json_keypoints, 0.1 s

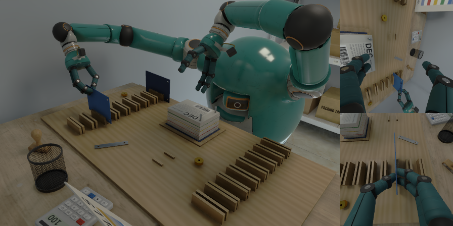R 540 -336 120, 0 65 -76, 100 1 0, 0, tips 0 -7 144, 12 6 146, -12 6 146. L 376 0 220, 67 -1 -74, 74 2 67, 116, tips 0 67 145, 12 -66 147, -12 -66 147. Base. Camera 962 488 512, -62 -62 -48, -71 70 2
{"right": {"points": [540.8, -414.1, 211.9, 530.3, -336.5, 120.5, 550.3, -336.3, 120.5], "thumb": [0.0, -6.7, 144.4], "index": [11.5, 6.4, 145.9], "middle": [-11.5, 6.2, 145.8]}, "left": {"points": [295.3, 1.3, 308.9, 426.0, 1.1, 265.0, 325.2, -1.8, 174.4], "thumb": [0.0, 67.1, 145.2], "index": [11.5, -65.6, 146.7], "middle": [-11.5, -65.5, 146.7]}, "base": [0.0, 0.0, 0.000]}

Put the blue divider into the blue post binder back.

{"right": {"points": [540.0, -395.4, 250.5, 529.1, -318.0, 158.8, 549.1, -317.8, 158.8], "thumb": [0.0, 15.5, 131.1], "index": [11.5, -11.5, 137.0], "middle": [-11.5, -11.4, 136.7]}, "left": {"points": [286.8, -14.3, 302.6, 420.8, -13.8, 270.0, 327.6, -15.2, 170.9], "thumb": [0.0, 66.6, 145.8], "index": [11.5, -65.5, 146.4], "middle": [-11.5, -66.4, 146.4]}}
